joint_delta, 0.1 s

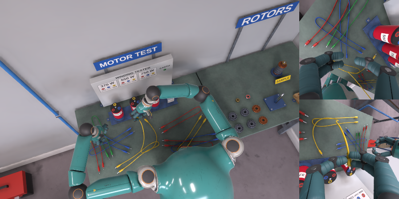R joints 119 23 -49 86 99 -87 -9, 408 186 280, -11 48 -87, -15 86 49, 4, tips 0 -12 129, 12 7 130, -12 11 131. L joints 128 118 -94 117 -66 83 -20, 401 402 195, 11 -19 -98, 70 -69 21, 22, tips 0 20 130, 12 -19 130, -12 -19 130. Torso joints 393. Base. Camera -92 202 1548, 42 -9 -90, -30 -95 -5

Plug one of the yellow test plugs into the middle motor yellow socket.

R503504582472566497453496t500514490i500488493m500487492 L500500500500500500500501t500500499i500500500m500500500 B500500500
